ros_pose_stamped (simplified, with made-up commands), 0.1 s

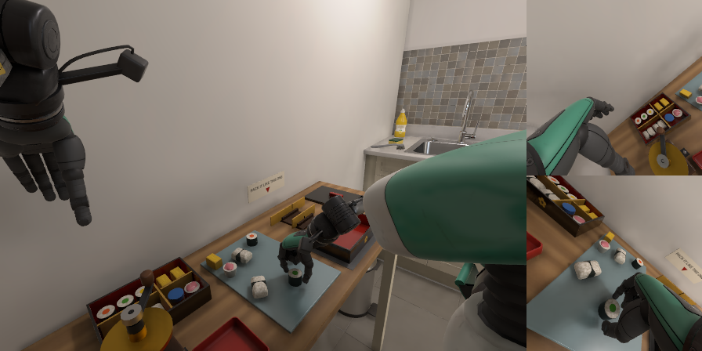R 469 -73 36, -1 0 -100, 99 11 -1, 27, tips 14 18 125, 15 76 126, 6 43 74, -10 40 66, -21 39 59. L 541 301 348, 1 0 -100, -100 0 -1, 96, tips 15 12 123, 21 -106 124, 4 -106 125, -13 -107 122, -28 -104 102. Camera 130 309 488, 71 -61 -34, -66 -75 -5
right_pose: {position: {x: 0.4686, y: -0.0732, z: 0.0359}, orientation: {x: -0.668, y: -0.744, z: 0.004, w: 0.002}}
right_gripper: {position: 0.0269}
right_thumb: {thumb_x: 0.0144, thumb_y: 0.0179, thumb_z: 0.1246}
right_index: {index_x: 0.0149, index_y: 0.0762, index_z: 0.1255}
right_middle: {middle_x: 0.0063, middle_y: 0.0433, middle_z: 0.0744}
right_ring: {ring_x: -0.0102, ring_y: 0.0400, ring_z: 0.0661}
right_little: {little_x: -0.0214, little_y: 0.0395, little_z: 0.0590}
left_pose: {position: {x: 0.5406, y: 0.3014, z: 0.3483}, orientation: {x: -0.707, y: 0.707, z: -0.003, w: 0.003}}
left_gripper: {position: 0.0960}
left_thumb: {thumb_x: 0.0151, thumb_y: 0.0120, thumb_z: 0.1231}
left_index: {index_x: 0.0211, index_y: -0.1057, index_z: 0.1242}
left_middle: {middle_x: 0.0040, middle_y: -0.1062, middle_z: 0.1253}
left_ring: {ring_x: -0.0125, ring_y: -0.1069, ring_z: 0.1215}
left_little: {little_x: -0.0281, little_y: -0.1044, little_z: 0.1022}

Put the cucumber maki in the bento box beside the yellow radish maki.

right_pose: {position: {x: 0.4686, y: -0.0732, z: 0.0360}, orientation: {x: -0.668, y: -0.744, z: 0.004, w: 0.002}}
right_gripper: {position: 0.0205}
right_thumb: {thumb_x: 0.0154, thumb_y: 0.0249, thumb_z: 0.1246}
right_index: {index_x: 0.0149, index_y: 0.0702, index_z: 0.1255}
right_middle: {middle_x: 0.0063, middle_y: 0.0433, middle_z: 0.0745}
right_ring: {ring_x: -0.0102, ring_y: 0.0401, ring_z: 0.0661}
right_little: {little_x: -0.0215, little_y: 0.0399, little_z: 0.0586}
left_pose: {position: {x: 0.5407, y: 0.3012, z: 0.3481}, orientation: {x: -0.707, y: 0.707, z: -0.002, w: 0.003}}
